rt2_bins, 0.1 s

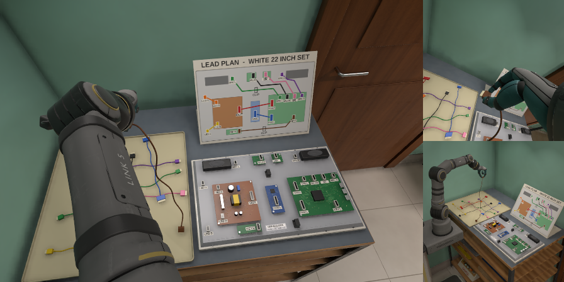R 514 124 1204, 16 12 -98, 95 -30 12, 6, tips 14 26 104, 14 52 106, 6 37 52. Base. Camera 157 -7 1601, 58 -7 -81, -12 -99 0

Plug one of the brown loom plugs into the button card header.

0 122 128 137 123 130 137 255 128 128 128 128 128 128 128 128 128 128 128 128
